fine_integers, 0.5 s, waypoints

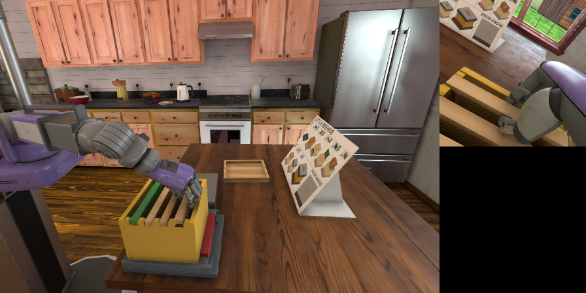R 673 -386 160, 14 20 -97, 98 -17 11, 16, tips 15 30 123, 21 62 123, 3 61 123, -12 62 119, -28 65 108. Base. Camera 716 -886 494, 8 93 -37, 99 -10 -3
67260,-38589,16000,-23291,-19772,-3728,1615,1487,3015,12265,2099,6167,12259,334,6092,12281,-1182,6187,11854,-2770,6507,10759,0,0,0

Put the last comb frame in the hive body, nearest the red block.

67054,-38222,17145,-23311,-19796,-3642,2389,1484,2552,12249,2102,6654,12282,332,6635,12279,-1181,6672,11843,-2768,6852,10759,-17,-18,0
